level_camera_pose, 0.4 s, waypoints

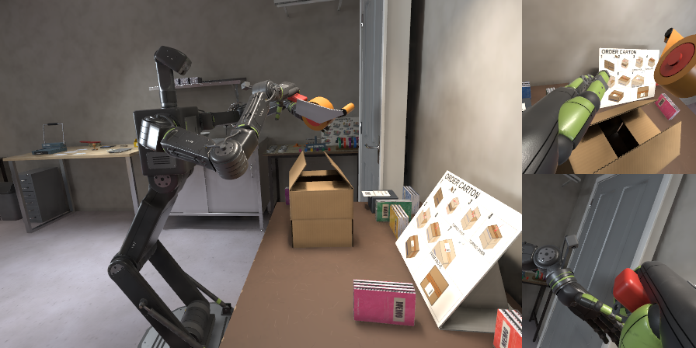R 105 24 1249, 24 64 73, 55 -71 44, 60, tips 15 -35 108, 20 41 65, 5 39 65, -10 33 63, -20 32 63. L 166 123 1310, -31 60 -73, -93 -4 36, 29, tips 55 -104 74, 27 -143 97, 4 -153 102, -18 -145 97, -40 -122 85. Base. Camera 528, -2 23 97, 100 7 0
R526506562524564573555429544060t500500500i500500500m500500500r500500500l500500500 L542531578469560427407496536029t500500500i500500500m500500500r500500500l500500500 B500500500

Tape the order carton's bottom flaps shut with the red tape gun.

R532497560526552581567430524063i500503496m500503496r499503495l501500499 L541537576481575437411515544030
